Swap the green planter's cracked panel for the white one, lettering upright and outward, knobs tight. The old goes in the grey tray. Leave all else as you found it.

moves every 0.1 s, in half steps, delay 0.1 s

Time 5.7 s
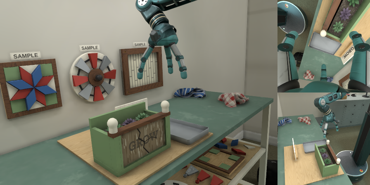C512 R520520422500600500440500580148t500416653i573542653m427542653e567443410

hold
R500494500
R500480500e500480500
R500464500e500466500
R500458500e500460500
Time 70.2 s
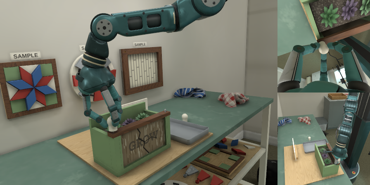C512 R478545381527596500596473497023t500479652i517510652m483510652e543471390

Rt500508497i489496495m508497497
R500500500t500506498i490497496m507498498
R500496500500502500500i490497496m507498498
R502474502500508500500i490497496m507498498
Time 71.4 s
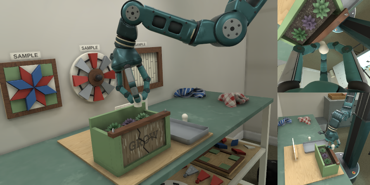C512 R501535404522596485580473446023t500479652i517510652m483510652e568494402

R585512587500542498500i487496494m510497496
R585514587500542498500i486496494m510497496
R585518585500542498500i486496494m510497496
R583522585500542498500i486496494m510497496
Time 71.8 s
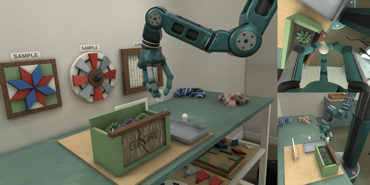C512 R517537420516596479561473426023t500479652i517510652m483510652e579499407

R583524585500540498500i486496494m510497496
R581528583502540498500i486496494m510497496
R579532583502540498500i486496494m510497496
R579538581500540500500i486496494m510497496
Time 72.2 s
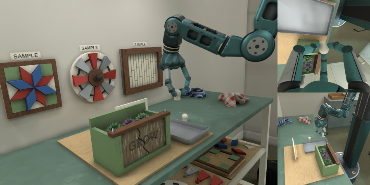C512 R535542438509596474535472410023t500479652i517510652m483510652e591503410

R579544579500542500500i486496494m510497496
R575552577502542498500i486496494m510497496
R571560573502542498500i486496494m511497496
R565574565502542500500i486496494m511497496
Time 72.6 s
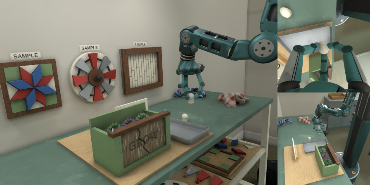C512 R552551456501596472505472404023t500479652i517510652m483510652e600505412

R557586559502540500500i486496494m511498496
R541592543502536498500i486496493m511498495
R524594526502532498500i486496493m511498495
R510580512502520500500i486496494m511498496
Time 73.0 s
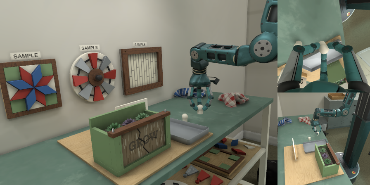C512 R564569468493596473476472407023t500479652i517510652m483510652e602505414

R504558504502508500500i486496494m511498496
R500532500i486496494m511498496
Rt500508497i486497494m511498496
Ri486497494m511498496
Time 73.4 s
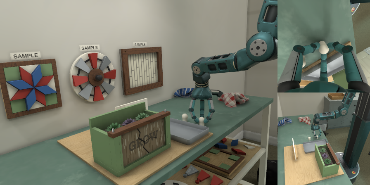C512 R566582470490596474467472410023t500479652i517510652m483510652e601504416

Ri486497494m511498496
Rt500507497i488497495m509498496
Rt500503499i495499498m504499499
Rt500499500i501500500m499500500
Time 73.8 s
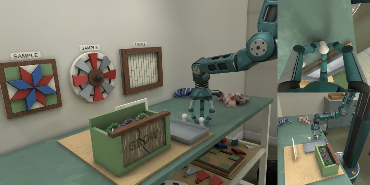C512 R566582470490596474467472410026t500478653i519511652m483510652e601504416

Rt500499500
R500502500t500498500i501501500m498501500
Rt500498500i502501500m498501500
Rt500496500i504502500m495503500
Rt500491500i509505500m491505500
Rt500486500i512507500m487508500
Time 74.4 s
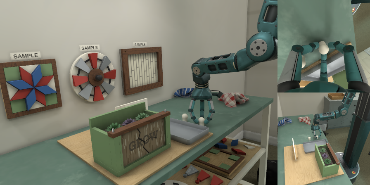C512 R566583470490596474467472410030t500476653i520512652m480511652e601504416

Rt500486500i513508500m486508500
hold
Rm495503500
hold
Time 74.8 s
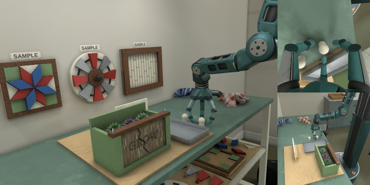C512 R566583470490596474467472410063t500460653i534520653m465520652e601504416

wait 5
R500498500
R500494500
R500490500
R500474500
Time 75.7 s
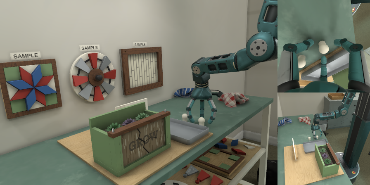C512 R566582470490596474467472410065t500459653i536521653m465520652e601504416

R498452498
R488430486502490500500
R472412470506476498500
R453414449508468498500
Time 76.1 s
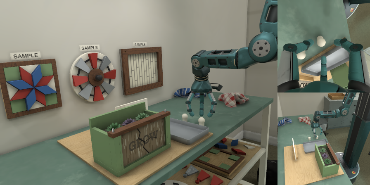C512 R565572469491596475470473409065t500459653i536521653m465520652e603505414

R437426431506464498500
R427440419506464498500
R421450417506466498500
R419456415506468500500
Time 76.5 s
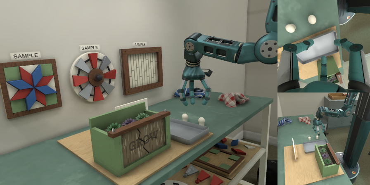C512 R552556455498598480494480402065t500459653i536521653m465520652e602506408

R419460413506470502500
R419464411506470502500
R419466411506468502500
R419470411504468502500
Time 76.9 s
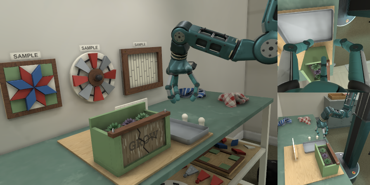C512 R535547437502599486517486402065t500459653i536521653m465520652e596505406

R417472411504468502500
R417476411506466504500
R417480411506466504500
R421488413506464504500
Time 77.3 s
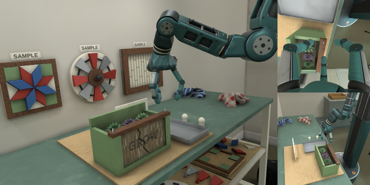C512 R517541417504600492541491409065t500459653i536521653m465520652e584502402

R425496417508462506500
R447514439506468506500
R470530468502476506500
R488526488500486504500
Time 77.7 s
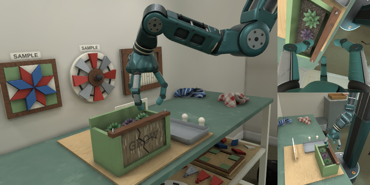C512 R501540400503600498563497423065t500459653i536521653m465520652e575498395

hold
hold
hold
R500502500500500500500
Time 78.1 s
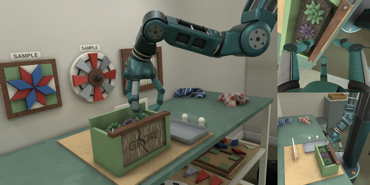C512 R500543399501600499568498427065t500459653i536521653m465520652e575498395

hold
hold
hold
R502512500t500505500i496498500m504498500
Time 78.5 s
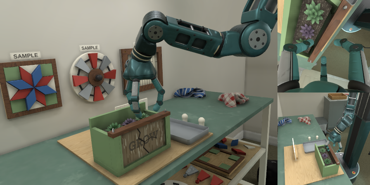C512 R500544399501600499568498427065t500459653i536521653m465520652e575498395

R502526500t500511500i491495500m509495500
R502534498t500513500i490494500m510494500
R500532498t500513500i489494500m510494500
R500530500t500506500i490494500m510494500
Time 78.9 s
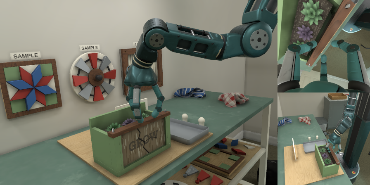C512 R500549398501600499568498427045t500470653i528516653m473516652e576498395

R500524500t500506500i495497500m504497500
R502514500t500501500i495497500m505497500
Rt500506498i497498499m503498499
Rt500510496i492495496m508495496
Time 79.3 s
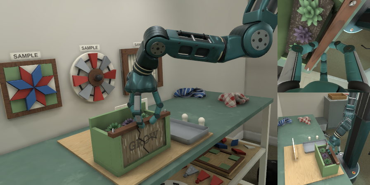C512 R500553398501600499568498427034t500473654i521512653m478513653e577499395

Rt500515494i488493494m512493494
Rt500515494i488492494m512492494
Rt500514494i489493495m511493495
Ri491494495m509494495
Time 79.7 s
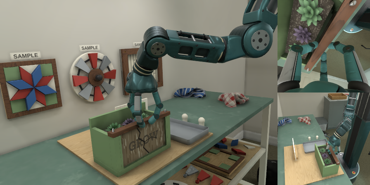C512 R500553398501600499568498427029t500474653i518511651m481511651e577499395

Ri489494495m510494495
R498500502
hold
hold
R498498500
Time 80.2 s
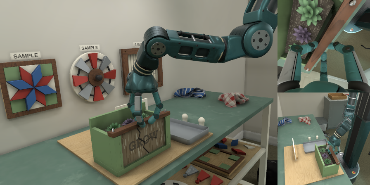C512 R500553398501600499568498427028t500473653i517510651m482510651e577499395

R498496500
R498492502
R500480502
R500464502
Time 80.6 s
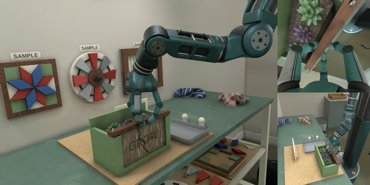C512 R500552398501600499568498427028t500473653i517510651m483510651e577499395

R500452502
R500450500
R500468500
hold
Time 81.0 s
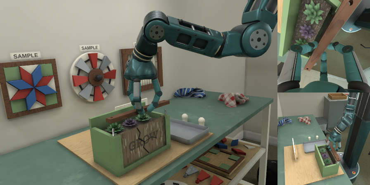C512 R500543398501600499568499427027t500472653i516509651m484510650e576498395

hold
R500500500
R502496502500502500500
R514478516500516500500
R528462536502532500500
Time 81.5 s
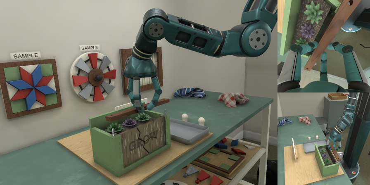C512 R501541399501600499567498425027t500472653i516509651m484509650e576498395

R547468565502544500500
R567484587500548500500
R577498599500548500500
R577510603502546500500
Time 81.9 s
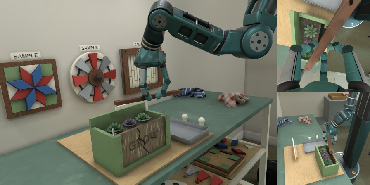C512 R510536411500600499543499410027t500472653i516509651m484509650e580500399

R577518603502542498500
R577524601502540498500
R575528599502540500500
R575532599502538500500
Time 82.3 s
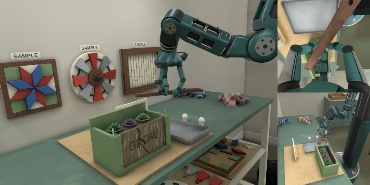C512 R527539434500600499511499401027t500472653i516509651m484509650e590504404

R573536599502538498500
R573540597502538498500
R571544595502538500500
R571550595502538498500
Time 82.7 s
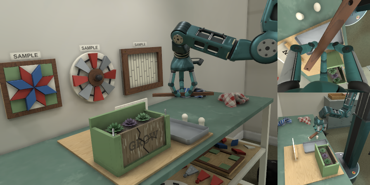C512 R543547455500600500482500402027t500472653i516509651m484509650e597505408

R569556593504538498500
R567560591504540500500
R563568587502540500500
R557578581502540498500
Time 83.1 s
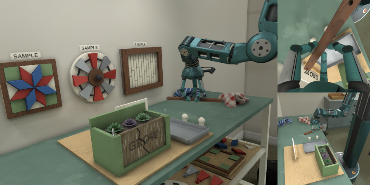C512 R559559475500600500454500411027t500472653i516509651m484509650e598504414

R545588567504540498500
R531592548504536498500
R516580524502524498500
R502558506
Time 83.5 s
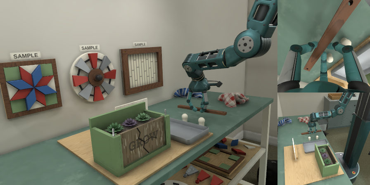C512 R570578490501600501430501429027t500472653i516509651m484509650e594501426

R498530500
hold
hold
Rt500512496i494496497m506496497
